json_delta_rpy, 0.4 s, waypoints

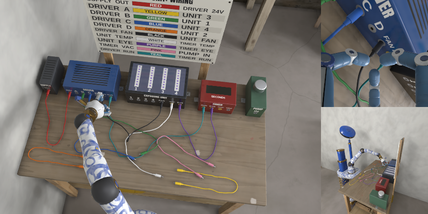R 674 303 69, 70 -5 -71, 29 -89 34, 20, tips 0 -17 132, 15 9 132, -17 10 132. Base. Camera 46 -51 1478, 41 4 -91, 12 -99 0

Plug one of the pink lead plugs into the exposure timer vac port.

{"arm": {"position": {"x": -23.0, "y": 0.7, "z": 25.2}, "rotation": {"roll": -0.5, "pitch": 0.3, "yaw": -0.5}, "grip": 0.15, "thumb": {"thumb_x": 0.0, "thumb_y": -0.8, "thumb_z": 0.0}, "index": {"index_x": 1.0, "index_y": 0.4, "index_z": -0.3}, "middle": {"middle_x": 1.2, "middle_y": -0.6, "middle_z": 0.3}}, "base": {"forward": -0.1, "left": -0.1, "turn_left": 0.0}}
